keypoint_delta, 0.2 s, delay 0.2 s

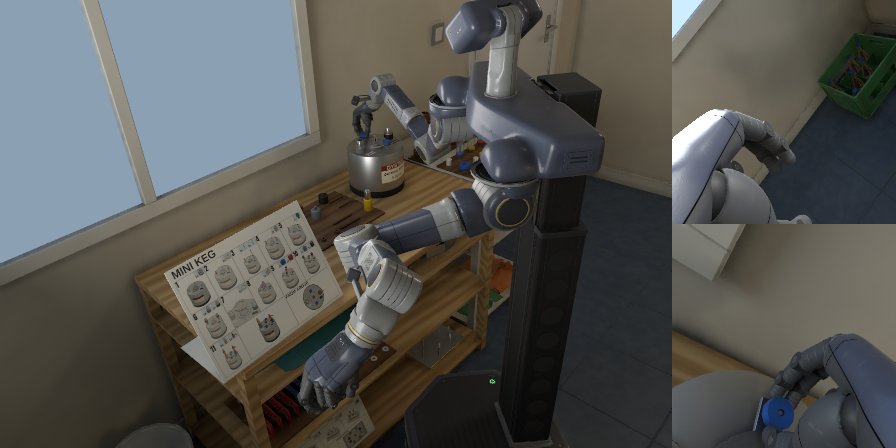R 37 777 1906, 0 100 0, -56 1 83, 20, tips 14 29 124, 24 63 125, 6 63 125, -10 40 61, -21 39 55. L -66 721 622, 0 100 0, 93 0 37, 45, tips 15 -17 124, 24 -76 126, 7 -77 125, -10 -40 66, -21 -39 60. Base. Camera 979, -4 52 85, 100 8 0

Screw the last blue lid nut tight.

R500500500469500509528500491t502516496i499492498m500492497r500500497l500500498 L500500500496500499504500502t500500500i500500500r500500499l500500500 B500500500
